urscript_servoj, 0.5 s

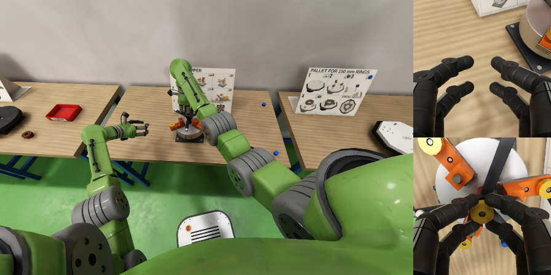R joints -17 50 24 32 51 -135 90, 662 -25 176, 0 0 -100, 92 -39 0, 6, tips 18 -11 147, 18 11 146, -18 12 147, -18 -11 146. L joints 20 -16 95 12 67 -78 45, 641 230 141, 61 -46 -64, -60 -80 0, 19, tips 18 18 147, 18 -18 147, -18 -18 147, -18 18 146. Torso joints 758. Base. Camera 104 -13 743, 55 -12 -83, -21 -98 0
servoj([-0.2894, 0.8806, 0.4234, 0.5539, 0.8819, -2.3616, 1.5749]) # right
rq_move(243) # right
set_thumb([0.018, -0.011, 0.147]) # right
set_index([0.018, 0.011, 0.146]) # right
set_middle([-0.018, 0.012, 0.147]) # right
set_ring([-0.018, -0.011, 0.146]) # right
servoj([0.3505, -0.2829, 1.6623, 0.2028, 1.1699, -1.3557, 0.7805]) # left
rq_move(216) # left
set_thumb([0.018, 0.018, 0.147]) # left
set_index([0.018, -0.018, 0.147]) # left
set_middle([-0.018, -0.018, 0.147]) # left
set_ring([-0.018, 0.018, 0.146]) # left
set_torso([0.758])
set_base([0.000, 0.000, 0.0000])

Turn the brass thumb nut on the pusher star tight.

servoj([-0.2905, 0.8465, 0.5861, 0.3668, 0.8075, -2.2525, 2.5911]) # right
set_thumb([0.018, -0.010, 0.146]) # right
set_middle([-0.018, 0.011, 0.147]) # right
servoj([0.3506, -0.2836, 1.6633, 0.2026, 1.1701, -1.3556, 0.7808]) # left
rq_move(215) # left
set_middle([-0.018, -0.018, 0.146]) # left
set_base([0.000, 0.000, -0.0003])
